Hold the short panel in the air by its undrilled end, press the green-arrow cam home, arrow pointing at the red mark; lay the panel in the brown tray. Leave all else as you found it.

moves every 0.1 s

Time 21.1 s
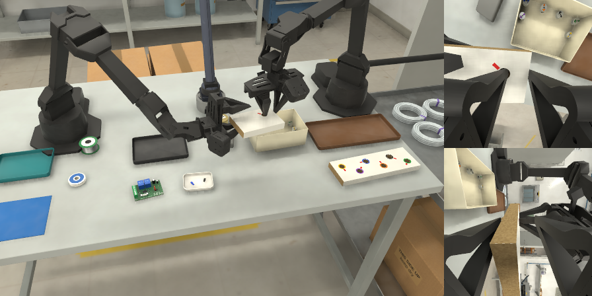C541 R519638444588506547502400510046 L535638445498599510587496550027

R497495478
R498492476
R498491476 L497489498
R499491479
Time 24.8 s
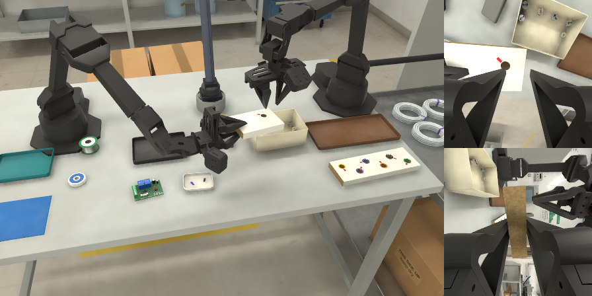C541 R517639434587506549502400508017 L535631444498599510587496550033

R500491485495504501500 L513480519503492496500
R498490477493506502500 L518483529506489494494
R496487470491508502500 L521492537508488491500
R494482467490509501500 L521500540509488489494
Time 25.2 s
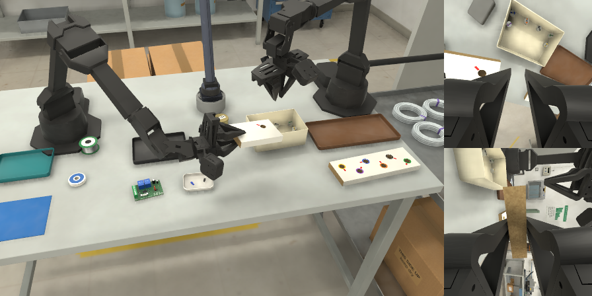C541 R516644428589515543510401513017 L541630453506598519578483560015

R494477468489509501500 L522509539509488488500
R494475471489509501500 L522517536509487487495
R496476476490507500500 L520522532508487487500
R497477482492505499500 L517526528508487487494
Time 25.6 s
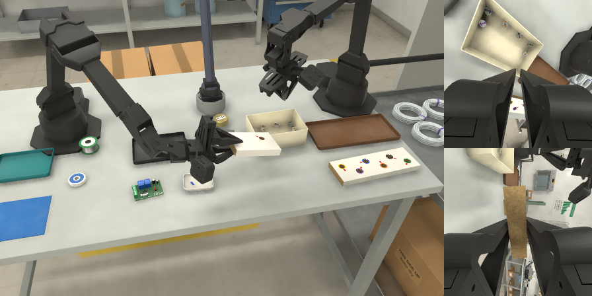C541 R513644419591523534517404520017 L547638464519593532563464568002

R499477488494503498500 L514530523507489487500
L511535518506490488500
L508537514505493490500
L506534512503495494500
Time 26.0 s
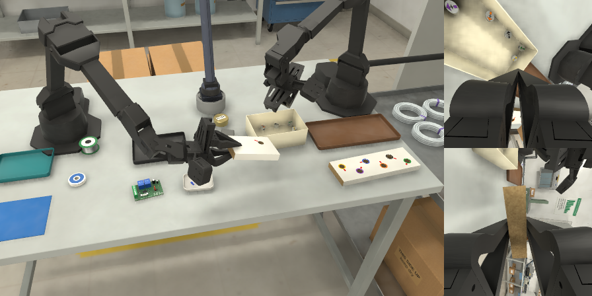C541 R513645418591526532520404521017 L551649469527587541550451572000

L505529510502498497500
L504524510
L503517508
L502511506
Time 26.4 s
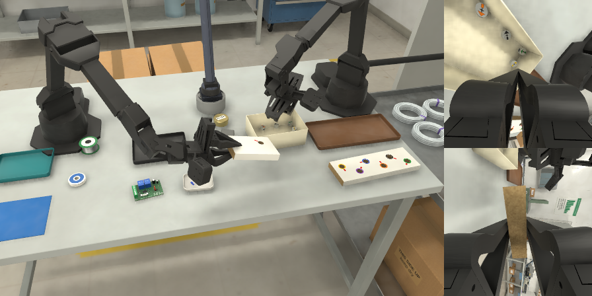C541 R513644418591526532519404521017 L553657472528586542548449571000

L500506504
hold
hold
hold
L500502504500498501500
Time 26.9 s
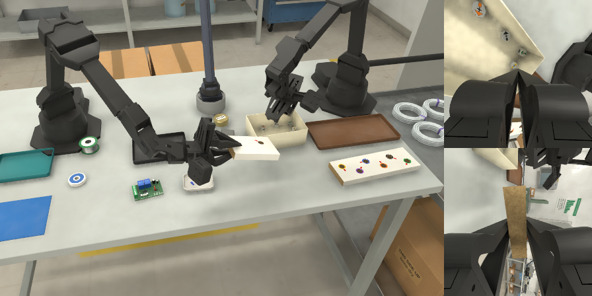C541 R513644418591526532519404521017 L553658473528586542548449571000

L501506508501497500500
L502510512502495500500
L502513516503494500500
L503515518504493500500
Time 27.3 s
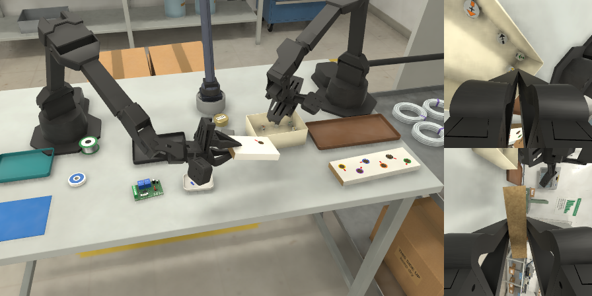C541 R513644418591526532519404521017 L554661476527585546545447572000

L503517519505492500500
L504516519504493500500
L504515517504494500500
L503513514
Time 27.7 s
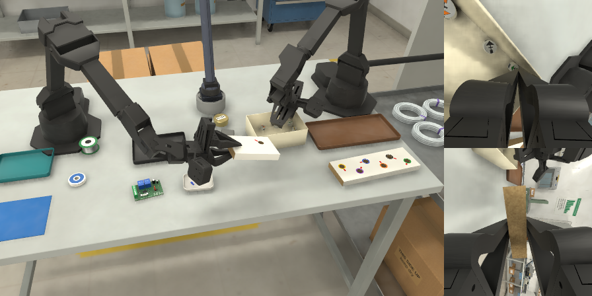C541 R513644418591526532519404522017 L555666481524582551540444572000

L502511511501498501500
L501509507
L499508504
L497505499499500501500
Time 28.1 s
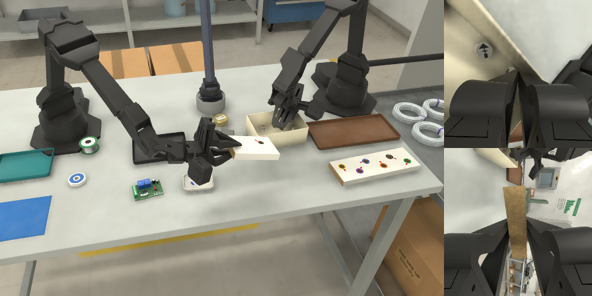C541 R513644418591526532519404522017 L556670484522582553538443573000

L496504496
L495502492498500501500
L493502489497500502500
L492501485495500503500
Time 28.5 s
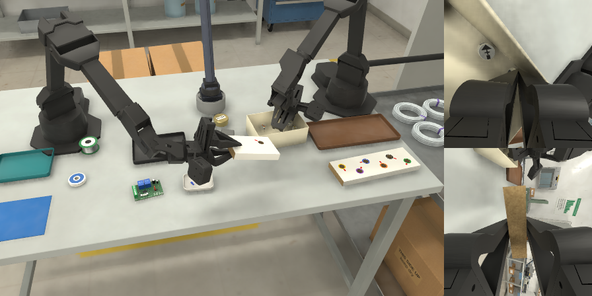C541 R513644418591526532519404522017 L556670484523582553538443572000

L491501483493500503500
L490501482489500506500
L489500481484499508500
L488500480479499510500
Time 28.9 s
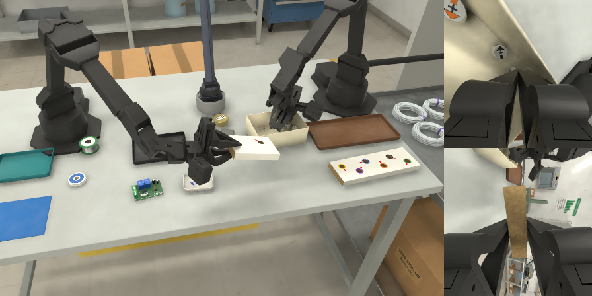C541 R513644418591526532519404522017 L553671480519587546541450577000

L490500482477499511500
L491500483477499511500
L492498484478499511500
L493493485482499509500
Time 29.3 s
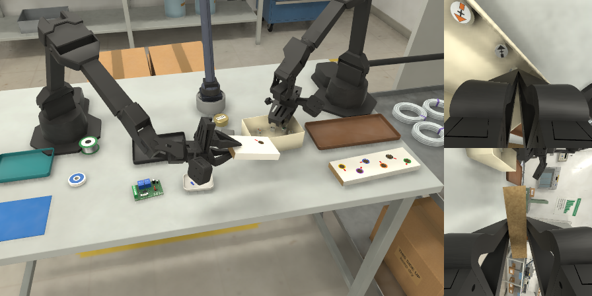C541 R513644418591526532519404522017 L551671476510596527543471585000

L495487488487501507510
L496484491491508506507
L497483495494518507509
L499487499494529508500
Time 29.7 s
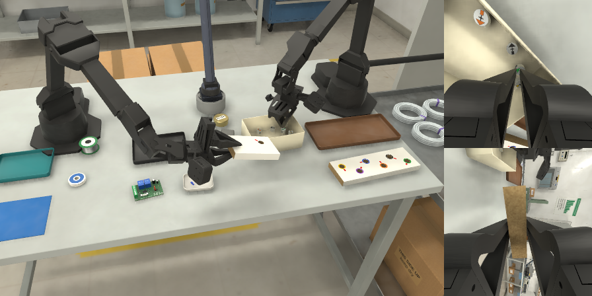C541 R513644418591525532519404522017 L550669472504599514551486585007

L500491501494536508512
L500493503494540509500
L499494503494540509503
L499494503495535509500
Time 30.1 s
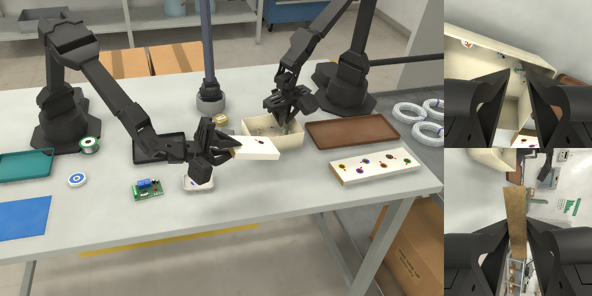C541 R513644418591525532519404522017 L550668473501600509584494555022

L499494502495528507500
L498494501496517505500
hold
L498494500498503503500
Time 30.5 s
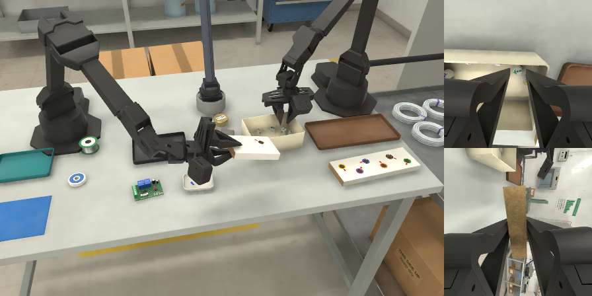C541 R513644418591525532519404522017 L550668474498600507594500533022

hold
hold
L498495499
L498494499498500502496
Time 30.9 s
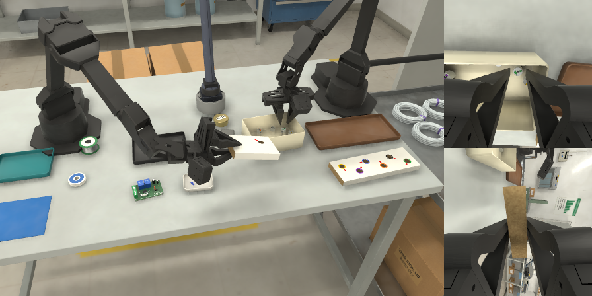C541 R513644418591525532519404522017 L550668474498600507595500532022

L498488499
L498479498499500501491
L497466497499500500500
L495456494499499500491
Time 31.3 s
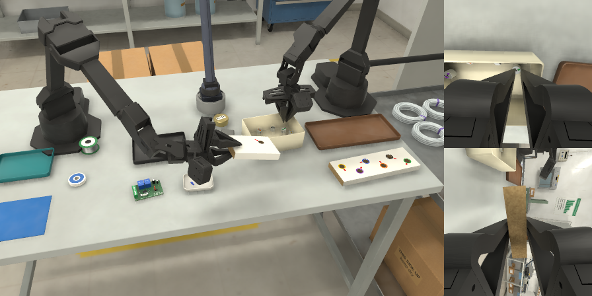C541 R513644418591525532519404522017 L551665475499600508595499532007

L495461492
L496473491498499500500
L497491492
L497504494
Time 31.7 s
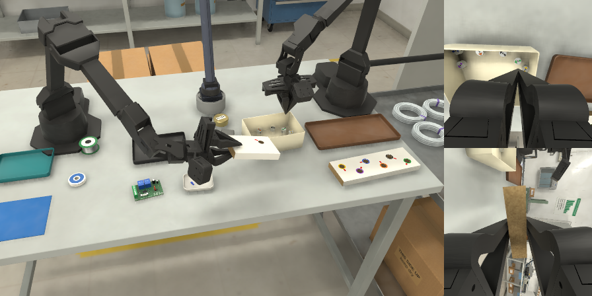C541 R513644418591525532519404522017 L550658473501600508594497533000

L498509496
L499511497
hold
hold
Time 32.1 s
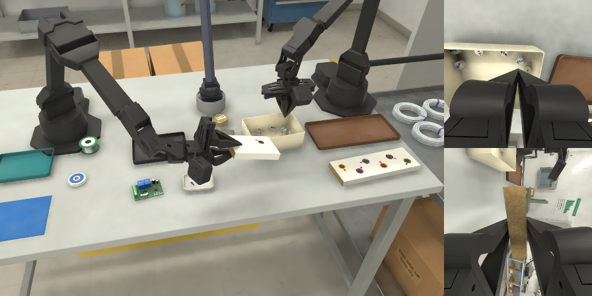C541 R513644418591525532519404522017 L550661473500600507594498533000

hold
hold
L500504499500499500500
L501509500501499498500
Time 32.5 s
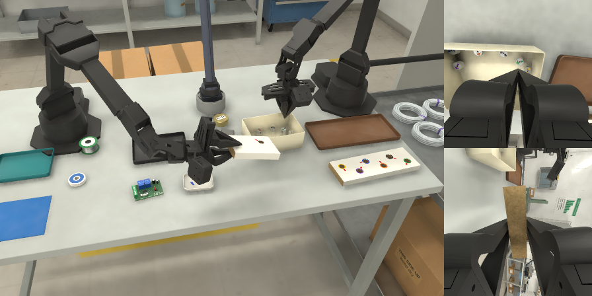C541 R513644418591525532519404522017 L550661473500600507594497533000

L503516502502499497500
L503520503502498496500
L503521504501499496500
L501520504501499497500
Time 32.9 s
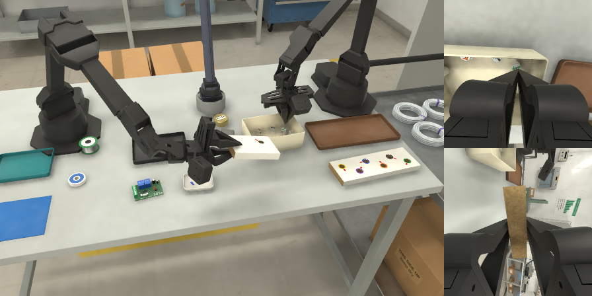C541 R513644418591525532519404522017 L551667473504599509594493535000

L500516504
L499513502
L498509500
L496505499
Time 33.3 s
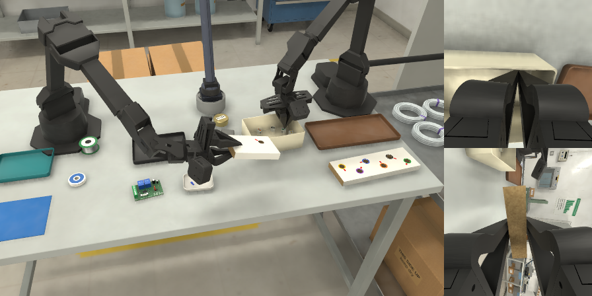C541 R513644418591525532519404522017 L551672474506599510593491534000

L493502498
L490501497499499501500
L487501495
L485501495
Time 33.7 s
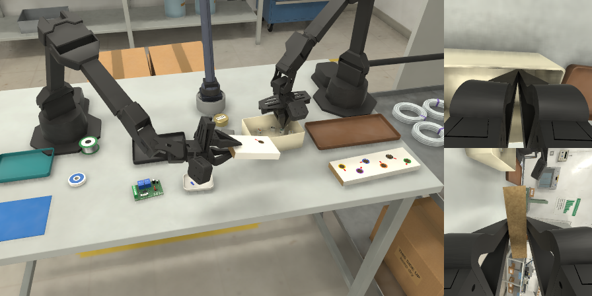C541 R513644418591525532519404522017 L549672473505599510593491536000

L484501494498500503500
L483501494498500506500
L481501493497500507500
L480500492497500507500
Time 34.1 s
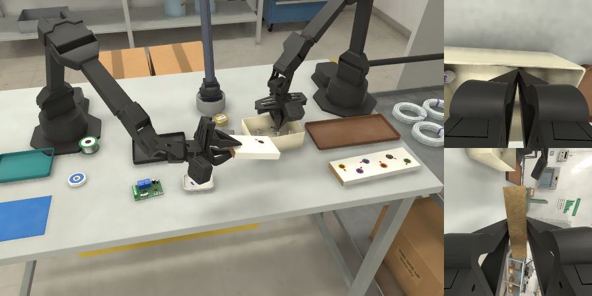C541 R513644418591525532519404522017 L546672472502600508593495536000

L483495492
L487489493498500503510
L492485494498501502508
L497483496498501502516
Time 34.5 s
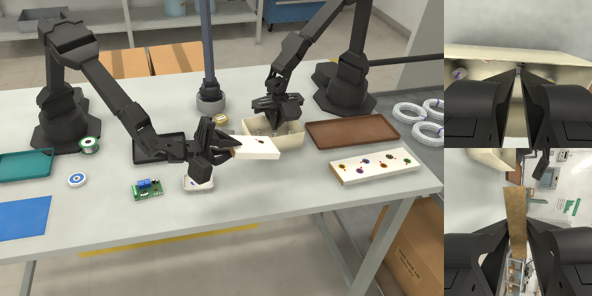C541 R513644418591525532519404522017 L543671470500600507593498536006

L500485498
L501487499498501502513
L502490500
L503492501
